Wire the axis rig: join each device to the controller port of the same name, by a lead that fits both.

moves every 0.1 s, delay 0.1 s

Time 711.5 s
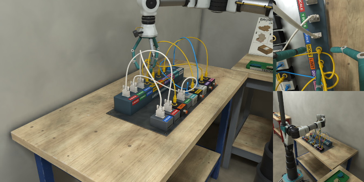C524 R516588526500600500471500596079t500453700i539523700m460523699e601515555

R500465498500506500500e500481495
R501465497500510500500
R500465497500513499500
R500465496499515499500
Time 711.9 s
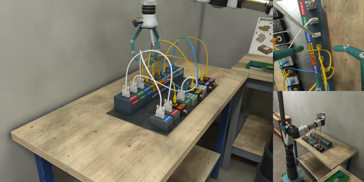C524 R516577526500600499476500597091t500449700i544525700m454526700e601510554

R500465496499516500500
R500465496499518500500m501500500
R500464497499522500500m502499500
R500463497499526500500
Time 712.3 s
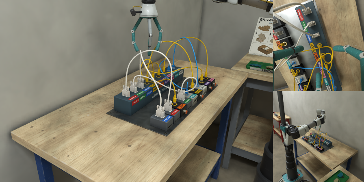C524 R516567525500600498493502600091t500449700i544525700m454527700e601504552

R499462498499531500500
R501461498499534500500
R505459498499533500500
R512456497500530500500
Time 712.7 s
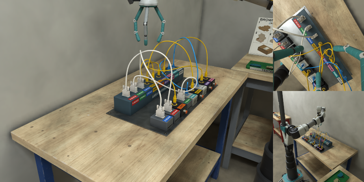C524 R516555525499600497524503597090t500449700i544525700m455526700e601499550

R522452495500526500500
R530450494500521500500
R530455494500516500500
R526464495500512500500
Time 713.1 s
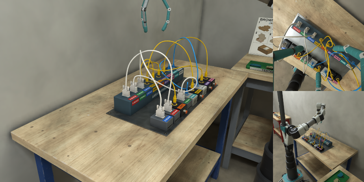C524 R521541524498600497551503586090t500449700i544525700m455526700e605491551

R516477496
hold
hold
hold
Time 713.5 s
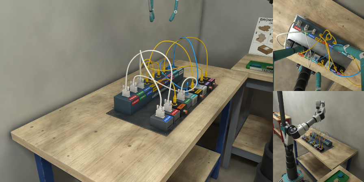C524 R527532523498600497560504580090t500449700i544525700m455526700e609486553

R501499498
hold
hold
hold
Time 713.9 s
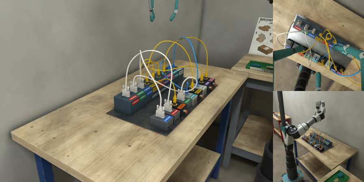C524 R527532523498600497560503580090t500449700i544525700m455526700e609486553

hold
hold
hold
hold
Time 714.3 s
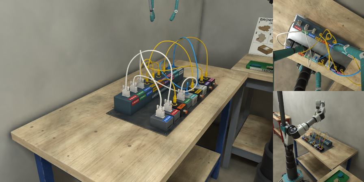C524 R528532523498600497560503580090t500449700i544525700m455526700e609486553

done
